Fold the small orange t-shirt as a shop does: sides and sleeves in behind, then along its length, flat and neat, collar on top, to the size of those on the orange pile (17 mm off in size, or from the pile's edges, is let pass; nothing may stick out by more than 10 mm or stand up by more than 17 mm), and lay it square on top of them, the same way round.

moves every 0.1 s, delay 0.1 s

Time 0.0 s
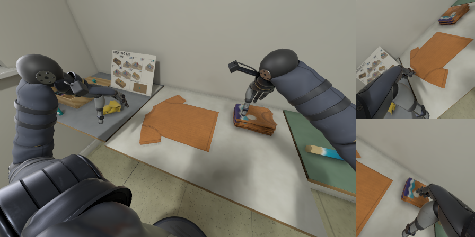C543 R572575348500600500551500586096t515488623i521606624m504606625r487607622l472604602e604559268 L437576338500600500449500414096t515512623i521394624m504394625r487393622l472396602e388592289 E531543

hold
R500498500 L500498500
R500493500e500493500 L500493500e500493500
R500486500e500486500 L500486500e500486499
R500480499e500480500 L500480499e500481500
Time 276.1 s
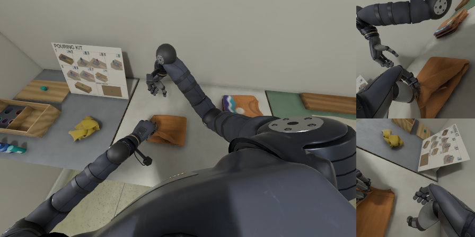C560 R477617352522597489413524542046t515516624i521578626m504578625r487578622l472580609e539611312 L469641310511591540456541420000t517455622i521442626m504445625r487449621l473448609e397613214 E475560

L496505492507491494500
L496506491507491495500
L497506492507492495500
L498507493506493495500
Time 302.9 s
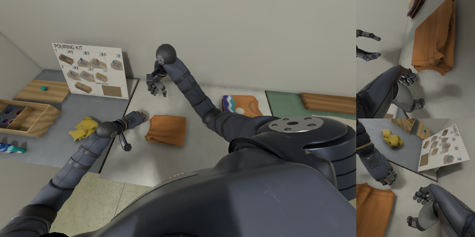C560 R477617352522597490413524542046t515516624i521578626m504578625r487578622l472580609e539611312 L445651324482593530419503441049t515485624i521421626m504421625r487421622l472419609e396610228 E475560

L513494483488514493500e495493509
L512491483490514493500e495493508
L512488484491514492500
L512487485492513492500
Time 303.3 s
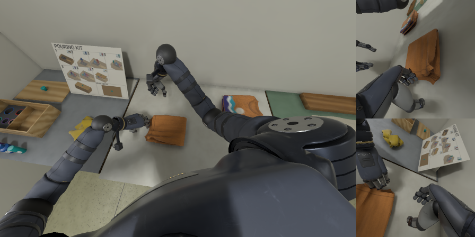C560 R477617352522597490413524542046t515516624i521578626m504578625r487578622l472580609e539611312 L451649317494598518410503457049t515485624i521421626m504421625r487421622l472419609e395607230 E475560

L510487486494512493500
L509487488495511493500
L507488490496510493500
L506489491497508494500
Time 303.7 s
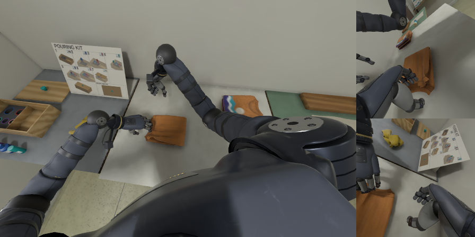C560 R477617352522597490413524542046t515516624i521578626m504578625r487578622l472580609e539611312 L456643310508599508404510474049t515485624i521421626m504421625r487421622l472419609e393605233 E475560

L505490493497507495500e497495504
L504492494498506496500e497495504
L502495496499503498500
L501498498499502499500
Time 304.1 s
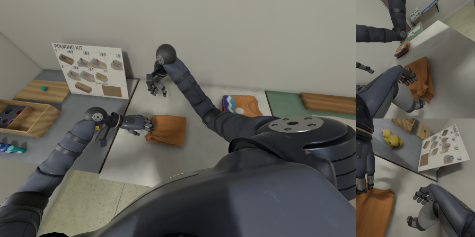C560 R476617352522597490413524542046t515516624i521578626m504578625r487578622l472580609e539611312 L458639307517599503403517485049t515485624i521421626m504421625r487421622l472419609e392604234 E475560

hold
hold
R499501499
R497502499
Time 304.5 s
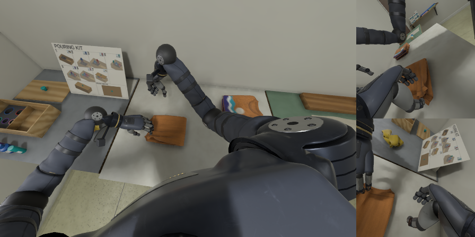C560 R476617352522597490413524542046t515516624i521578626m504578625r487578622l472580609e539611312 L459638306518598502403518486049t515485624i521421626m504421625r487421622l472419609e392604235 E475560

R495503498500499500500
R493505496
R491508495500498500500 L500501499
R489509494500498501500 L500502499
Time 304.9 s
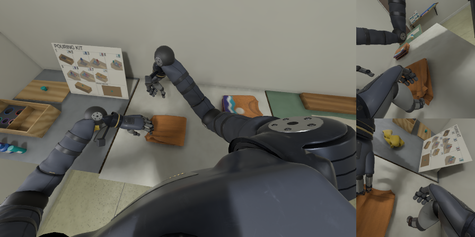C560 R474619351522597490412525541046t515516624i521578626m504578625r487578622l472580609e538612312 L459638306517598502403518486049t515485624i521421626m504421625r487421622l472419609e392604235 E475560

R488510494500498501500 L500502500
R489511494500498500500 L500502500500500501500
R491511494500498500500e501502497 L500503500
R492512494501498501500e503503497 L500503500
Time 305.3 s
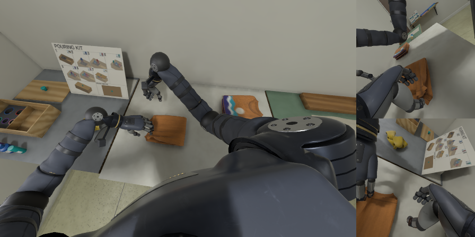C560 R470623349522597490411524539046t515516624i521578626m504578625r487578622l472580609e536613310 L458639306517599502402517486049t515485624i521421626m504421625r487421622l472419609e393604235 E475560

R492513494501498501500e503504497 L500504499
R493513493500498501500 L500504499
R494512493500498501500 L499504500
R495513493500498501500 L500504500
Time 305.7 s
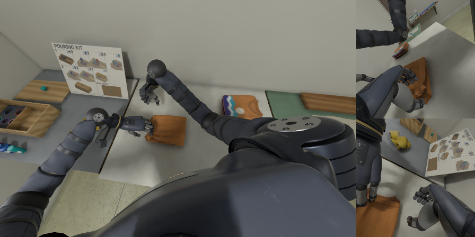C560 R466629346521597492410523536046t515516624i521578626m504578625r487578622l472580609e537614308 L458641306517599502402517486049t515485624i521421626m504421625r487421622l472419609e393604234 E475560

R495514492500498501500e506503496 L500504500
R496515492501498501500e508503497 L500505500
R497516492501498502500 L500505500
R496517491500498502500 L500505500
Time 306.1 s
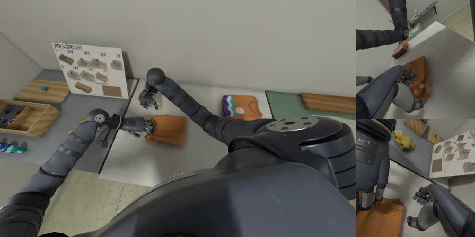C560 R464635343521598493408522533046t515516624i521578626m504578625r487578622l472580609e540616306 L458643306517599502402517486049t515485624i521421626m504421625r487421622l472419609e393605234 E475560

R496516492500498502500 L500505500
R497515494501498501500 L500505500
R500515496 L500505500
R500513498 L500505500
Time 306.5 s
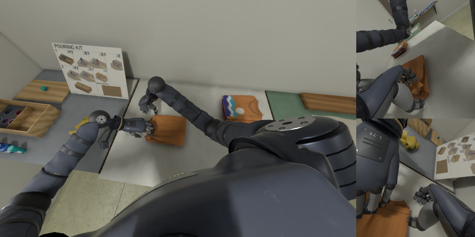C560 R462642339518598494407519530046t515516624i521578626m504578625r487578622l472580609e541619302 L458645306517599502402517486049t515485624i521421626m504421625r487421622l472419609e394605234 E475560

R500512499500500501500 L500506500
R500511499 L500507499
R500511499 L500508499
R500511499 L500509500
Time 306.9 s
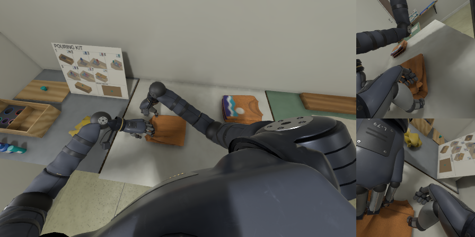C560 R462648339518598494406519530046t515516624i521578626m504578625r487578622l472580609e543620300 L458648306517599502402517486049t515485624i521421626m504421625r487421622l472419609e395607233 E475560

R500510499 L500510500
R500509499 L500509500
R500507499 L500508500
R500505500 L500507500
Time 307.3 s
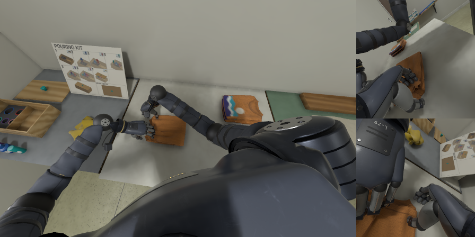C560 R462652338518598494407519530046t515516624i521578626m504578625r487578622l472580609e543621299 L458652306517599502402517486049t515485624i521421626m504421625r487421622l472419609e395607233 E475560

R500503500 L501505500
R500502500
L500501500500500501500
hold
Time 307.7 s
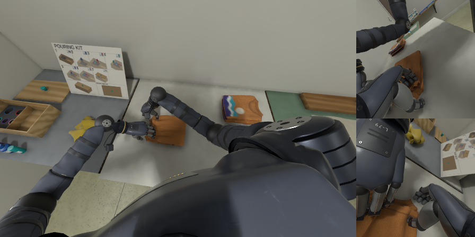C560 R462654338518598494406519530046t515516624i521578626m504578625r487578622l472580609e544621298 L458654306517599502402517486049t515485624i521421626m504421625r487421622l472419609e396608233 E475560

hold
hold
R500501500500500502500 L501501500500500503500
R501502500501500503500 L501501500500500505500
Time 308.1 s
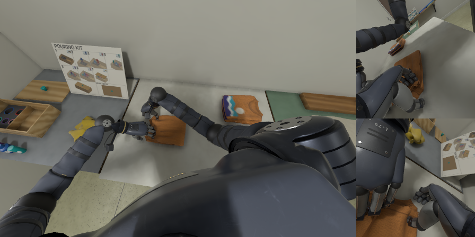C560 R462654338517598494406518530046t515516624i521578626m504578625r487578622l472580609e544621298 L458654306515599502402515486049t515485624i521421626m504421625r487421622l472419609e396608233 E475560

R501501500501500502500 L501501500500499504500i499499499
R501501500i499500500r500497500l500497500 Lt500498500i500502500m500503500r500503500l500503500
R501501500t501505500i499497500m500498500r500494500l500494500 L501501500499500500500t500495500m500501500r500506500l500506500
R502501500500500499500 L502501500t500497500i500503500m500503500r500503500l500502500
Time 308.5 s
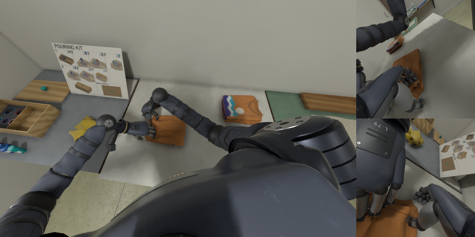C560 R462654338515599495406515530047t515516624i521578625m504578625r487577622l472578609e545622297 L458654306511599502402511485048t515485624i521422625m504422625r487422622l472420609e396608234 E475560

R503501500499500498500i500497500 L503501501500500499500i500501500m500501500r500505500l500504500
R503501499499500498500t500504500i500497500m500498500r500497500l500498500 L503501501500500498500t500496500i500502500m500502500l500504500
R503501499499500498500l500498500 L503501501i500504500m500505500l500504500
R502501499499500497500t500503500i500497500m500498500r500497500l500497500 L503501500501500498500t500496500i500504500r500504500l500505500
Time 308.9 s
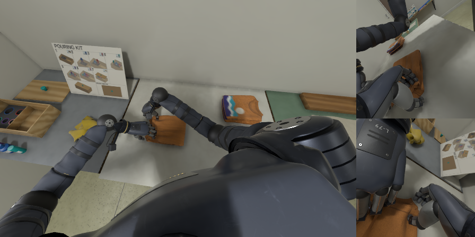C560 R463654338517598495406518530039t515521624i521575625m504575625r487571622l472573609e545622298 L460654306513599502402513486041t515480624i521425625m504425625r487428622l472426609e396608234 E475560

R502501500499500497500t500503500i500497500m500498500l500497500 L503501500501500498500t500496500i500504500m500505500l500503500
R503501499499500497500m500497500r500498500 L502501500500500498500t500496500i500504500m500505500r500505500l500505500
R503501499499500496500t500503500i500497500r500498500l500498500 L502501501500500497500t500496500i500504500
R502501499499500496500i500497500m500497500r500497500l500497500 L502501501500500497500t500496500i500504500m500504500
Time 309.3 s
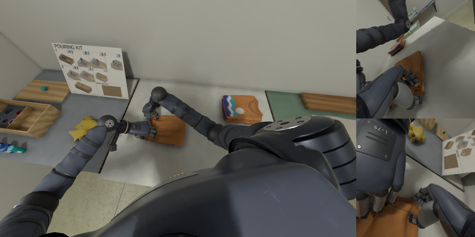C560 R464654338521598493407522530033t515524624i521572625m504572625r487568622l472570609e544621298 L461654306516599502402517486030t515476624i521431625m504431625r487432622l472430609e397609234 E475560

Rt500503500r500497500 L502501500t500499500i500499500m500499500r500503500l500503500
Ri500497500m500497500r500497500l501497500 L501501500t500496499i500501500m500501500r500504500l500503500
Rt500503500 Lt500496499m500501500l500503500
Rt500503499i500497499m500497499r500498500l500497500
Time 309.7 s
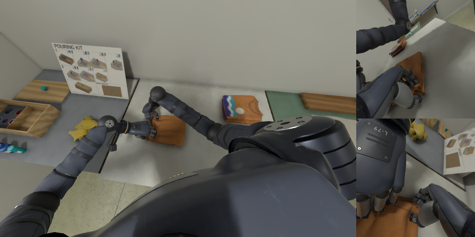C560 R465654337523597492408525530027t515527624i521568625m504569625r487565622l472567609e544621299 L462654307518598502403519486025t515473624i521433625m504433625r487436622l472434609e398609233 E475560

Rt500503499r500498500
Ri500498500m500498500r500498500l500498500 Li500501500r500501500l500501500
R500500501t500502500 Lt500499500m500501500
R500500501500500499500
R501500500499500497500i500499500m500499500r500499500l500499500 L501501500501500497500t500499500
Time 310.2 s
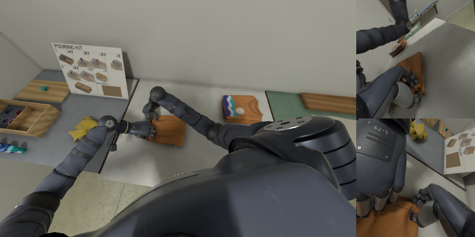C560 R465655337524597492408525530022t515529624i521566625m504567625r487562622l472564609e543621299 L462654307518598502403519486021t516470624i521434625m504434625r487438622l472436609e398609233 E475560

R501500499498500495500t500502500i500498500m500498500r500498500 L501501500501500495500t500499500i500501500r500501500l500501500
R501501499498500494500l500498500 L501501501501500494500m500501500
R502501499498500494500t500502500 L501501501501500493500t500499500
R502501500498500493500t500502500i500499500m500498500r500499500l500498500e495494509 L502501500501500492500t500499500i500501500r500501500
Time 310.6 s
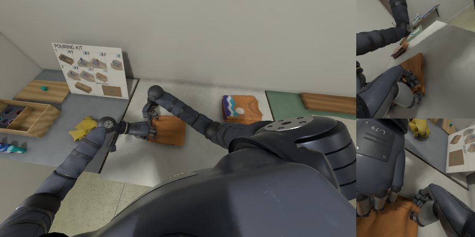C560 R466654337530595490410531529019t515531624i520564625m504565625r487561622l472563609e541620301 L462654307525597504404525486019t516469624i521435625m504435625r487439622l472437609e398610232 E475560

R502501500498500493500t500502500r500498500 L502502500501500492500t500499500l500501500
R502501500497500493500t500502500i500499500 L502502500501500492500m500501500
R501501500497500493500i500499500m500499500l500499500 L502502500501500491500
R501501500498500493500t500502500m500499500r500499500 L502502500501500491500r500501500
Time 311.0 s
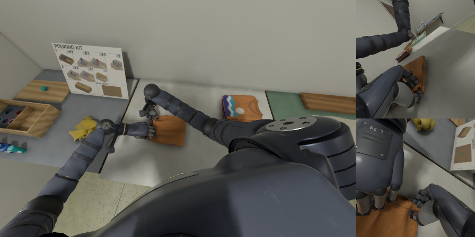C560 R467654337540591487413542528015t515532624i520562625m504563625r487559622l472561609e538617304 L463654307536593505408536487016t515467623i521436625m504436625r487440622l472437609e400612230 E475560

R502501499499500495500i500499500m500499500r500499500l500498500 L501502500501500493500i500501500l501501500
Rt500502499i500499500m500499500 L501501500501500496500t500501500
R501500500499500499500i500499500r500498500
Rt500502499m500499500l500499500
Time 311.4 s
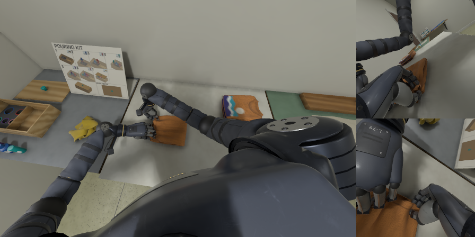C560 R467654337546588485417548527012t515534624i520561625m504561625r487558621l472559609e535616305 L464654307545589507412546487014t516466623i521436625m504436625r487440622l473438609e402614229 E475560

R500500501500500500500t500501500
hold
R500500500 Lt500501501
Ri500499500
Rt500501500
Lm500501500
Rt500505499i500497500m500498500l500499500 Lt500497500i500503500m500502500r500501500
R500499500t501512496i500494498m500496499 Lt501490497i500506498m500504499l500501500
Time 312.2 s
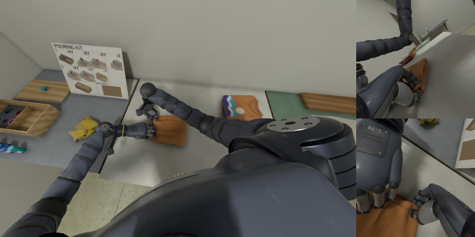C560 R467654337546587485417549527010t515535623i520560625m504561625r487556621l472559609e535615305 L464654307545589507412546487013t516465623i521437625m504437625r487440622l473439609e402614229 E475560

Rt502518493i500490496m500494498r500499500 L501500500t502484494i500510497m500506498
R500499500t502516494i500491497r500498500l500499500 Lt501485494i500509497r500502500l500502500
R500499500 L500499500t501489496m500504499
R500499500 L500499500i499508498
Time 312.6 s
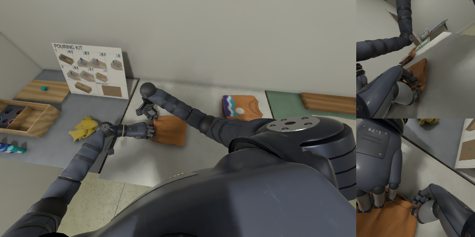C560 R467654337546587485417549527001t516542622i521557624m504558624r487555622l472557609e535615305 L464654307545589507412546487002t516458621i521440624m504440624r487442622l473440609e402614229 E475560

R500499500t501513495i499490497m500495499r500499500l500498500 L499499500m500504499r500501500l500501500
Rm500495498r500499500 Lt501489496i499509498r500501500l500501500
Rt501514494 Li500510497m501504499r500502500l500502500
Ri500489496m501495498r500498500l501499500 Lm501504499
Lt502488495i499510497m501505499r500502500l500502500
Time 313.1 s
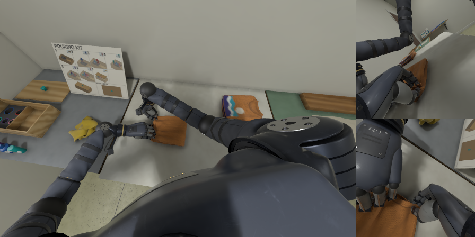C560 R467654337546587485417549527000t516543622i520557625m504556624r487553622l472555609e535615306 L464654307546589507412546487001t516457622i521440625m504441624r487444622l473442609e402614228 E475560

hold
Rl500499500 Lt501487495i499511497
Rm500496498 Li500511496m500505498r500501500l500501500
hold
Lt502486494i499511496m500506498r500501500l500501500
L500500500r500501500
R500499500 L500499500
R500497500 L500497500
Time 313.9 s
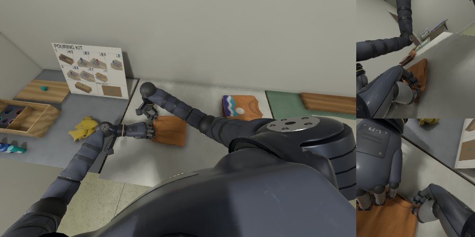C560 R467654337546587485417549527000t516543622i521557625m504556624r487552622l472554609e535615306 L464654307546589507412546487001t516458622i521441625m504443625r487446622l472445609e402614228 E475560

R500494500 L500495500i500512496
R500493500 L500493500
R500492500 L500492500l500501500
R500491500m500496499 L501491500r500501500
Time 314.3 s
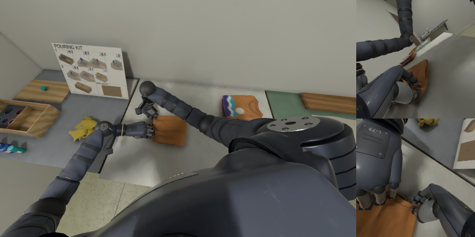C560 R467652337546587485417549527000t516543622i521557625m504556624r487552622l472554609e535615306 L464652307545589507412546487000t516458622i521441625m504443625r487447622l472445609e401613228 E475560

R500491500 L501491500t501485494
R500491500 L500491500
R500492500t501514494 L500492500e495495502
R500494500e497500498 L500494500
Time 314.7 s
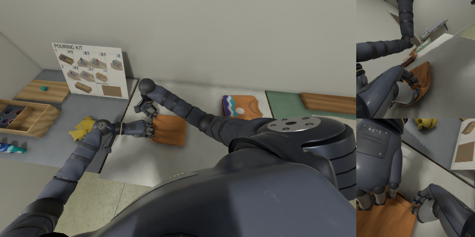C560 R467648337546587485417549527000t516543622i521557625m504555624r487552622l472554609e534614307 L464648307545589507412546487000t516457622i521441625m504443625r487447622l472446609e400612228 E475560

R500496500i499489496 L500496500i499512496m500506498
R499497500 L500497500
R499498500
Lt501484494i499513496r500501500l500501500
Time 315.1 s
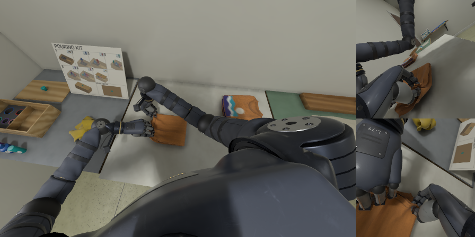C560 R467646337546587485417549527000t516543622i521557625m504555624r487552622l472554609e533614307 L464646307545589507412546487000t516458622i521441626m504444625r487448622l472446609e399611229 E475560

Rm500496498r500499500
Li499513495
Lt502483493m500507497r500501500l500501500
hold
R500501500 Lr500501500
R500502500 L500501500
R501503500501500501500 L500503500499500501500
